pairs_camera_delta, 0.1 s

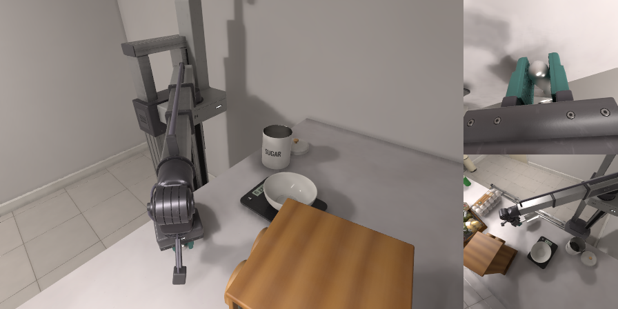R -120 212 584, -6 65 76, -94 22 -27, 22. Base. Camera 550, -4 -83 -55

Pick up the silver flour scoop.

position x=-1 y=-24 z=-16 rotation rx=+0.5 ry=-0.2 rz=+0.2 grip=-22 | base forward=+0 left=+0 turn_left=+0.0
